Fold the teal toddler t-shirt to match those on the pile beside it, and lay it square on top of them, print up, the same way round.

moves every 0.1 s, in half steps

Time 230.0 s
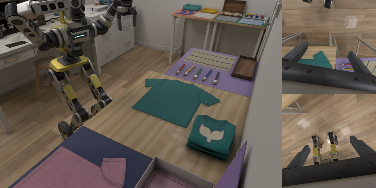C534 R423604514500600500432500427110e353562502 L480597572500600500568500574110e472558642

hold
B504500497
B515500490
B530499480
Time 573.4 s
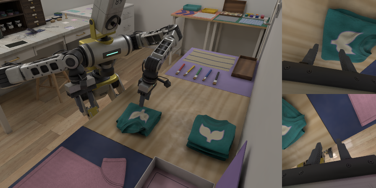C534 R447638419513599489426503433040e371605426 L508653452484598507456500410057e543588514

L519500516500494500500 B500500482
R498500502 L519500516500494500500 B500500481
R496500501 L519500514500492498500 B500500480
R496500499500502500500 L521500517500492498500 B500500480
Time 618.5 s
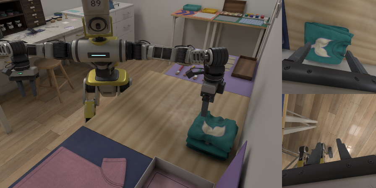C534 R376638441504598483400503491040e320604494 L570628411504600498549500587096e556602477

L495498505
L490496510498500500500
L484494517497500497500e521498525
L477492524497500493500e523494534
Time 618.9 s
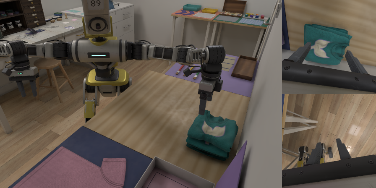C534 R376638441504598483400503491040e320604494 L568627414505600497549500587096e559602481

L472490527497500493500e523494538
L469490532495500493500e524494540
L466490536494500490500e523494538
L464492535494500490500e519494537
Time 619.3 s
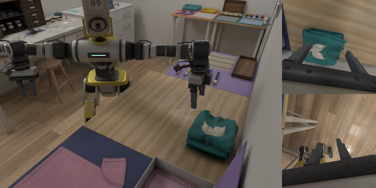C534 R376638441504598483400503491040e320604494 L561625421512599493549500587096e564601489

L464494535496500491500
L465494538496500491500
L465494538496500491500
L466496536494500490500e509496522
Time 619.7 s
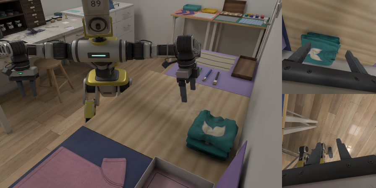C534 R376638441504598483400503491040e320604494 L554624429519598489549500587096e567601495

L466496536494500490500e508490522
L468498534496500491500e506496518
L471498531498500491500e504498511
L476498526497500493500
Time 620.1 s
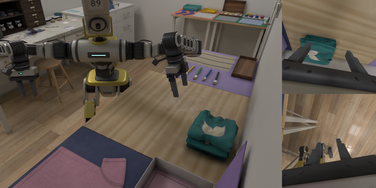C534 R376638441504598483400503491040e320604494 L547623436527595485549500587096e568600500

L481498521497500495500
L487500514
L492500507498500498500
hold
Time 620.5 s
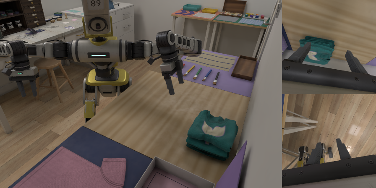C534 R376638441504598483400503491040e320604494 L543623440529594483549500587096e569600500

hold
L500500500
hold
hold
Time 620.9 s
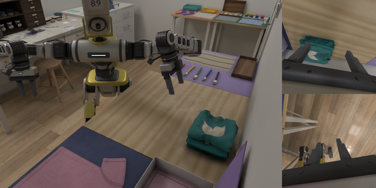C534 R376638441504598483400503491040e320604494 L543623440530594483549500587096e569600500

hold
hold
hold
hold
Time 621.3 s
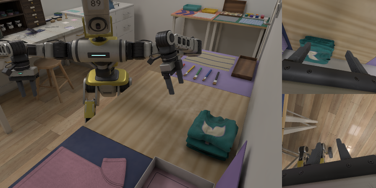C534 R376638441504598483400503491040e320604494 L543623440530594483549500587096e569600500

done
